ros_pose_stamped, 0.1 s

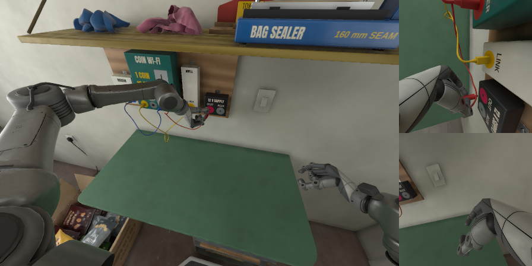R 481 -270 211, 25 70 -67, 94 -33 0, 14, tips 16 29 122, 18 72 124, 7 47 80, -11 44 71. L 682 106 279, 59 -78 -20, 2 -24 97, 0, tips 18 -39 123, 19 -61 125, 7 -49 68, -11 -47 60. Base. Head 13 42. Camera 136 18 666, 72 17 -67, 23 -97 0
right_pose: {position: {x: 0.4814, y: -0.2703, z: 0.2106}, orientation: {x: -0.745, y: -0.528, z: -0.333, w: 0.236}}
right_gripper: {position: 0.0143}
right_thumb: {thumb_x: 0.0161, thumb_y: 0.0290, thumb_z: 0.1221}
right_index: {index_x: 0.0175, index_y: 0.0721, index_z: 0.1241}
right_middle: {middle_x: 0.0071, middle_y: 0.0469, middle_z: 0.0796}
right_ring: {ring_x: -0.0108, ring_y: 0.0436, ring_z: 0.0711}
left_pose: {position: {x: 0.6821, y: 0.1063, z: 0.2787}, orientation: {x: 0.750, y: 0.199, z: 0.241, w: 0.583}}
left_gripper: {position: 0.0000}
left_thumb: {thumb_x: 0.0177, thumb_y: -0.0389, thumb_z: 0.1230}
left_index: {index_x: 0.0189, index_y: -0.0608, index_z: 0.1245}
left_middle: {middle_x: 0.0073, middle_y: -0.0492, middle_z: 0.0677}
left_ring: {ring_x: -0.0115, ring_y: -0.0471, ring_z: 0.0602}
base: {forward: 0.0000, left: 0.0000, turn_left: 0.000}
head: {pan: 0.227, tilt: 0.734}

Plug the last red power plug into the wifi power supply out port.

right_pose: {position: {x: 0.4815, y: -0.2703, z: 0.2106}, orientation: {x: -0.745, y: -0.528, z: -0.333, w: 0.236}}
right_gripper: {position: 0.0147}
right_thumb: {thumb_x: 0.0164, thumb_y: 0.0291, thumb_z: 0.1222}
right_index: {index_x: 0.0174, index_y: 0.0719, index_z: 0.1240}
right_middle: {middle_x: 0.0071, middle_y: 0.0474, middle_z: 0.0793}
right_ring: {ring_x: -0.0109, ring_y: 0.0438, ring_z: 0.0706}
left_pose: {position: {x: 0.6871, y: 0.1034, z: 0.2797}, orientation: {x: 0.750, y: 0.199, z: 0.241, w: 0.583}}
left_thumb: {thumb_x: 0.0188, thumb_y: -0.0503, thumb_z: 0.1186}
left_index: {index_x: 0.0210, index_y: -0.0493, index_z: 0.1188}
left_middle: {middle_x: 0.0073, middle_y: -0.0492, middle_z: 0.0678}
left_ring: {ring_x: -0.0115, ring_y: -0.0470, ring_z: 0.0603}
base: {forward: 0.0001, left: 0.0000, turn_left: 0.000}
head: {pan: 0.226, tilt: 0.734}
